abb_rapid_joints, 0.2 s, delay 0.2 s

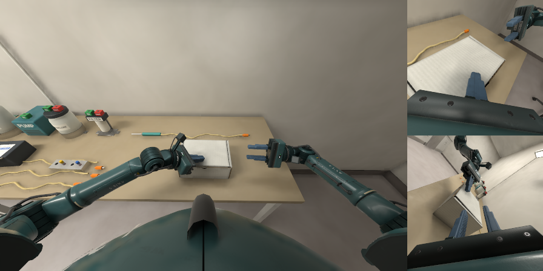R joints 25 47 -39 74 -34 72 -170, 460 -193 145, 9 100 -4, 41 -1 91, 36. L joints 31 38 -57 113 -132 41 -1, 445 11 120, 42 -71 -57, -86 -51 0, 0. Torso joints 457. Base. Head 0 45. Camera 111 0 588, 71 0 -70, 0 -100 0
T_ROB_R: MoveAbsJ [24.7,47.1,-38.5,74.5,-33.7,72.1,-170.3], vmax, fine, tool0;
T_ROB_R: g_MoveTo 35.7;
T_ROB_L: MoveAbsJ [30.8,38.1,-57.1,112.8,-132.5,40.8,-1.4], vmax, fine, tool0;
T_ROB_L: g_MoveTo 0.0;
Set_torso [457.2];
Set_base [0.0,0.0,0.0];
Set_head [-0.1,44.8];

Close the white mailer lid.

T_ROB_L: MoveAbsJ [29.7,37.6,-57.5,112.0,-133.6,39.8,-1.7], vmax, fine, tool0;
Set_base [0.0,0.2,0.0];
